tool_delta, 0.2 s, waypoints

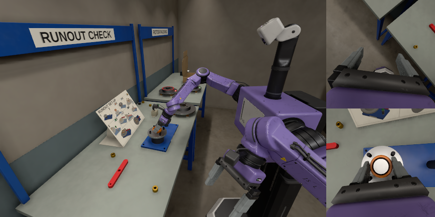R -69 587 912, -54 83 12, 21 0 98, 61. L 144 415 289, -47 87 -17, -35 0 94, 94. Base. Camera 1551, -2 43 90, 100 4 0

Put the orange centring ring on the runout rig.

R495500507500500500491 L500500500
